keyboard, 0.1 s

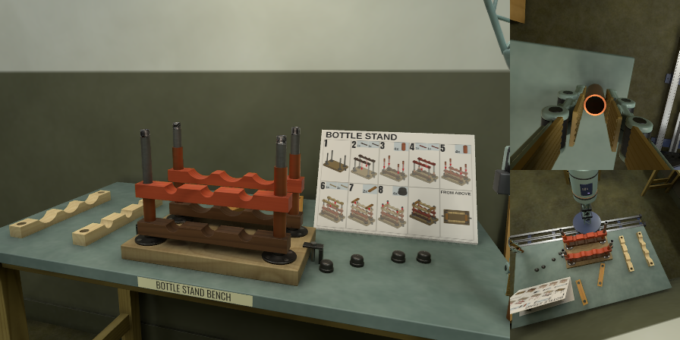R 461 350 608, 0 100 0, -29 0 -96, 27. Base. Camera 412, 0 23 97, 100 0 0

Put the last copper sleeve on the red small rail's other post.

> a2 r18 w1 x9
